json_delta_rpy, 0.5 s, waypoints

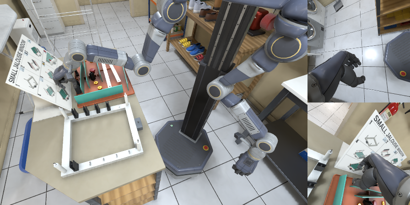R 490 -516 996, -9 -11 -99, 68 -73 2, 23, tips 15 21 124, 15 73 126, 6 43 74, -10 40 66, -21 39 60. L 150 348 706, -42 0 -91, -91 0 42, 38, tips 15 -20 124, 21 -73 125, 4 -74 125, -12 -74 122, -28 -76 110. Base. Camera 669 163 1547, -51 -39 -77, -62 78 1

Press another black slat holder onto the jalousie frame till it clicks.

{"right": {"position": {"x": -88.4, "y": -132.1, "z": 0.9}, "rotation": {"roll": 1.9, "pitch": -1.4, "yaw": -42.8}, "thumb": {"thumb_x": -0.2, "thumb_y": -0.6, "thumb_z": 0.7}, "index": {"index_x": -0.1, "index_y": -0.4, "index_z": 0.0}, "middle": {"middle_x": 0.0, "middle_y": 0.1, "middle_z": 0.2}, "ring": {"ring_x": 0.0, "ring_y": 0.1, "ring_z": -0.2}, "little": {"little_x": 0.3, "little_y": -0.1, "little_z": 0.0}}, "left": {"position": {"x": 0.1, "y": -0.3, "z": 0.0}, "thumb": {"thumb_x": 0.1, "thumb_y": 0.3, "thumb_z": 0.0}, "index": {"index_x": -0.1, "index_y": -0.5, "index_z": 0.7}, "middle": {"middle_x": 0.0, "middle_y": 0.1, "middle_z": 0.0}, "ring": {"ring_x": 0.0, "ring_y": 0.2, "ring_z": 0.0}, "little": {"little_x": 0.1, "little_y": -0.4, "little_z": 0.1}}, "base": {"forward": 0.1, "left": 0.0, "turn_left": 0.0}}
